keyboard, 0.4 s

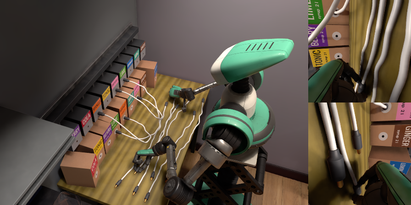R 153 1251 1434, 19 67 72, -96 0 26, 6, tips 15 32 125, 15 63 126, 7 43 74, -10 41 66, -21 39 59. L -81 1251 838, -40 67 -62, 85 1 -53, 6, tips 15 -32 124, 15 -63 127, 7 -44 74, -9 -40 66, -21 -39 59. Base. Camera 1264, 0 68 73, 100 0 0

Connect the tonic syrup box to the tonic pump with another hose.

R> r9 x6 thumb 4 27 -12 index 6 -27 -15 middle 0 0 -3 ring 0 0 -2 little 1 0 -3 L> r7 x6 thumb 4 -34 -18 index 7 33 -21 middle 0 0 -3 ring 0 0 -3 little 1 0 -3
